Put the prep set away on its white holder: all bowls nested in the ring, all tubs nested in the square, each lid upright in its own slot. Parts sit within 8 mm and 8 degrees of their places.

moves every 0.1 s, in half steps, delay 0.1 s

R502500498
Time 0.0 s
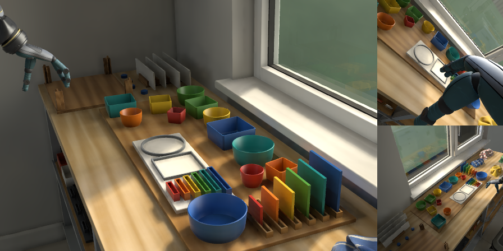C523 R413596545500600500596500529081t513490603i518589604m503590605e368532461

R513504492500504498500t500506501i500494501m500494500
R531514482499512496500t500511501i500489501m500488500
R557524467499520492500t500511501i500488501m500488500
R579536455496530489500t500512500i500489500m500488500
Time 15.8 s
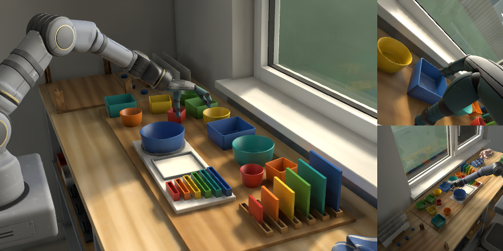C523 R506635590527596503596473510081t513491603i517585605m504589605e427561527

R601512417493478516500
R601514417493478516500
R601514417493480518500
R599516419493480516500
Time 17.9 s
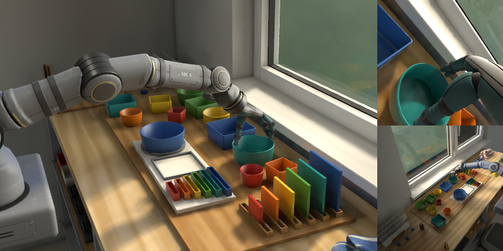C523 R544644558505600497592496538081t513487602i517591603m504591604e454580504

Rt500485488i500516489m500516488
Rt501490491i501511490m500511491
Rm500507494
Ri500502497
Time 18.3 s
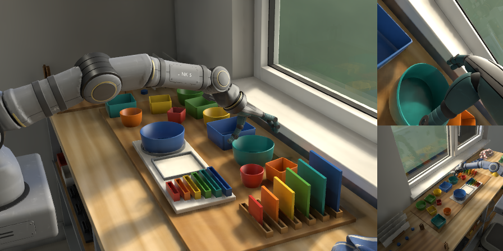C523 R544644558505600497592496538081t512470590i518609591m503608592e454580504

Ri500501499
R498506498
R495516495
R495526495
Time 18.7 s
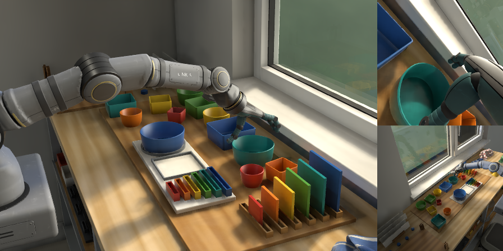C523 R543644558505600497592496538081t512469589i518610590m503611591e454580504

R497530494
R498526498
hold
hold
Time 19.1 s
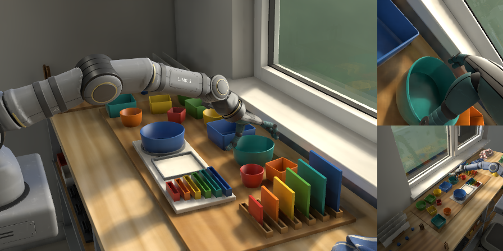C523 R543649557505600497592496538081t512469589i518610590m503611591e455581504

hold
Rt500502502i500497503m500497503
Rt500504504i500495504m500495504
Ri500494505
Rt500503503i500494505m500495504
Rt500503502i500494504m500495504
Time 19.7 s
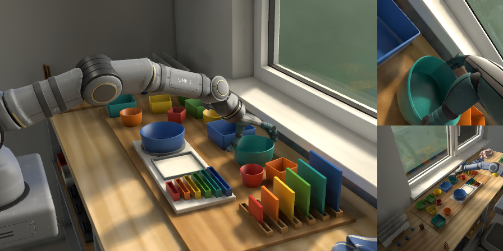C523 R543650557505600497592496538081t512472592i518606593m503607594e455581504

Ri500494504
Rt500500499i500499501m500495504
Rt500497497m500495503
Ri500500499m500497502
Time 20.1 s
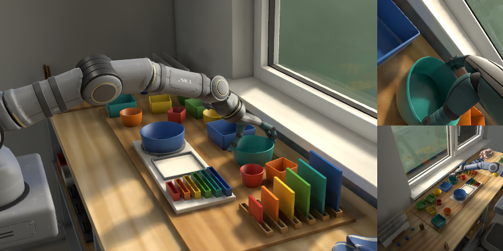C523 R543649557506600497592496538081t513473594i518602596m503602598e455581504

Rt500506504i500493503m500499499
Rt500512507i500489504m500497500
Rt500516510i500487506m500495501
Rt500512507i499490505
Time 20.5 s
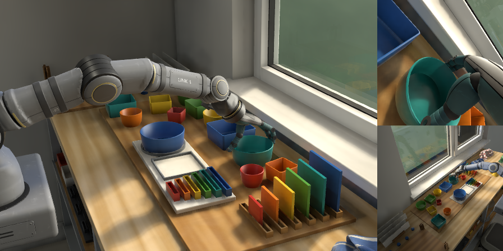C523 R543649557505600497592496538081t513473593i518600597m503600599e455581504

Rt500506504i499494503m500497501
Rt500506503i499493503m500497501
Rt499506503i499492503m500496501
hold
Rt498506502i499489504m501494501
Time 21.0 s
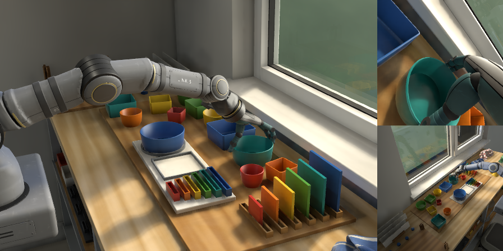C523 R543649557505600497592496538081t513477596i518600598m503600599e455581504

R500500498
R500484498t498507503i500488505m501493502
R500464500
R491434504500496500500i499487505m501491502
R473412509500492500500e486444478
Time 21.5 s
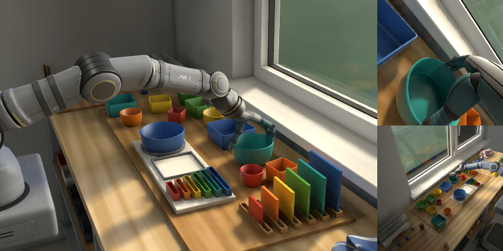C523 R543646557505600497592496538081t512478596i519600598m504600599e454579504

R444410516500488500500
R415422526500488500500
R392448534500486500500t499505502
R381470536498486500500
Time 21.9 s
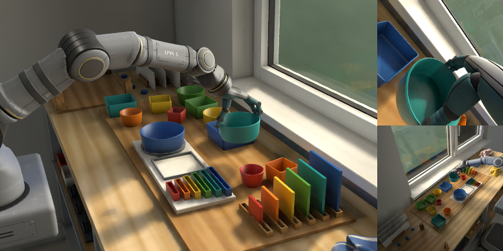C523 R531630561506600497590496544081t513478596i518600598m504599599e450566500

R377488537498486500500
R375496537500486502500
R373498539500486502500
R375500539500488502500t499504502i499487505m500490503
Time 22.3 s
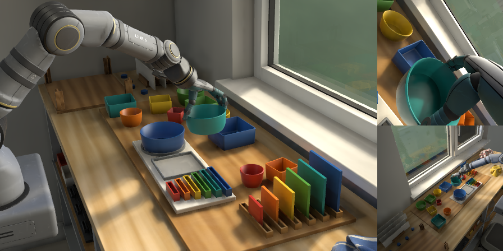C523 R509628568507600497585496552081t513478596i518600598m504599599e438552500

R379502538498488502500
R386508533498488502500e452472507
R409512527500490502500
R437516520500494500500
